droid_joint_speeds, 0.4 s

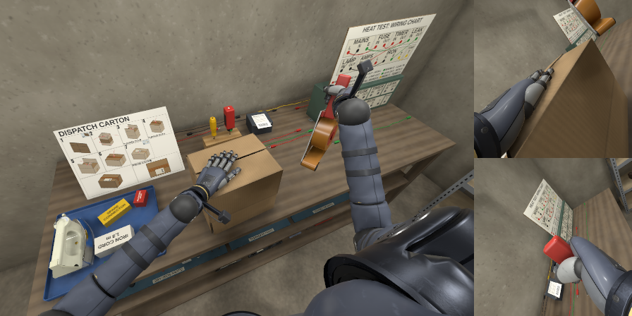R joints 7 30 30 112 4 -62 113, 540 -584 432, 98 -2 -21, -7 -97 -22, 0, tips 17 58 103, 20 35 75, 5 33 75, -8 25 71, -18 27 72. L joints 37 6 -70 83 9 -29 31, 511 -196 187, 30 -39 -87, -53 69 -49, 32, tips 57 -103 75, 27 -146 94, 5 -154 101, -17 -145 97, -40 -122 85. Torso joints 871. Base. Head -28 48. Camera 117 -38 781, 59 -32 -74, -47 -88 0

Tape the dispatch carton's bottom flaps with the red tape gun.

[0.36, -0.45, -0.15, -0.35, -1.29, -0.22, 0.88, 1.00, 0.000, 0.000, 0.000, 0.000, 0.000, 0.000, 0.000, 0.000, 0.000, 0.000, 0.000, 0.000, 0.000, 0.000, 0.000, -0.01, -0.01, 0.00, -0.02, -0.02, 0.02, 0.00, 0.71, -0.002, -0.001, -0.003, -0.001, 0.009, 0.010, 0.001, 0.003, 0.002, 0.000, 0.000, 0.000, 0.000, 0.000, 0.000, 0.001, 0.000, 0.000, 0.002, 0.00, 0.00]
